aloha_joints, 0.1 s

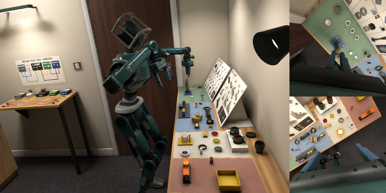R joints 101 74 -64 127 -80 109 -118, 355 -308 362, 28 -4 -96, -14 -99 0, 110. L joints 94 96 -94 112 -90 91 -114, 332 476 185, 0 0 -100, 77 -64 0, 15. Torso joints 438. Base. Camera 726 -1465 723, -38 86 -34, 93 35 -14
[1.647, 1.669, -1.641, 1.950, -1.575, 1.584, -1.989, 0.14, 1.766, 1.287, -1.121, 2.220, -1.389, 1.909, -2.058, 1.00, 0.438, 0.000, 0.000, 0.000]

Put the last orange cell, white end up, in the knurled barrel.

[1.638, 1.671, -1.648, 1.950, -1.580, 1.569, -2.007, 0.09, 1.766, 1.287, -1.121, 2.220, -1.389, 1.909, -2.058, 1.00, 0.438, 0.000, 0.000, 0.000]
